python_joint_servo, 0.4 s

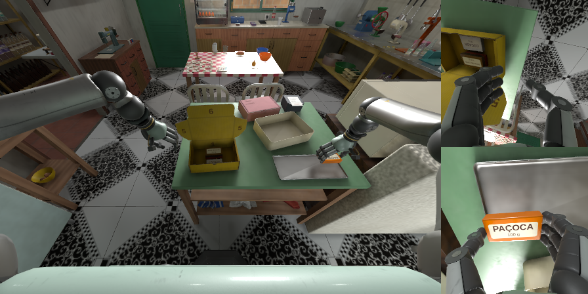R joints 94 50 -124 48 -63 22 0, 599 -574 52, 5 0 -100, -6 100 0, 95, tips 0 -59 145, 23 54 146, 0 54 147, -23 54 147. L joints 98 53 -96 105 -73 2 59, 569 230 175, 20 -19 -96, -8 97 -21, 40, tips 0 30 145, 23 -28 147, 0 -28 147, -23 -27 147. Torso joints 716. Base. Head 0 49. Camera 135 -2 660, 66 0 -75, 0 -100 0
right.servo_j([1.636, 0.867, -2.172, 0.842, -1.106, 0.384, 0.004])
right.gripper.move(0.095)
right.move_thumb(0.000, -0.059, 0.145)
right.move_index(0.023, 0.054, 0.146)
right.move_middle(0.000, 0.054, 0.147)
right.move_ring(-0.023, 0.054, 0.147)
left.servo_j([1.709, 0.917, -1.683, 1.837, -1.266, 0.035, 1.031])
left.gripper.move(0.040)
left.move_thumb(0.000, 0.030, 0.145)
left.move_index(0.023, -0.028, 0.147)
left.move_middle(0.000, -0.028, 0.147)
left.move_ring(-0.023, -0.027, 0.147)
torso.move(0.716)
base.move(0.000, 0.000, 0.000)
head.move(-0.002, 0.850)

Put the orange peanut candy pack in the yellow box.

right.servo_j([1.732, 0.926, -2.078, 1.141, -1.209, 0.228, 0.179])
right.gripper.move(0.080)
right.move_thumb(0.000, -0.048, 0.146)
right.move_index(0.023, 0.048, 0.147)
right.move_middle(0.000, 0.048, 0.147)
right.move_ring(-0.023, 0.048, 0.147)
left.servo_j([1.708, 0.917, -1.683, 1.836, -1.265, 0.035, 1.030])
left.move_ring(-0.023, -0.028, 0.147)
base.move(0.000, 0.000, 0.001)
head.move(0.000, 0.849)
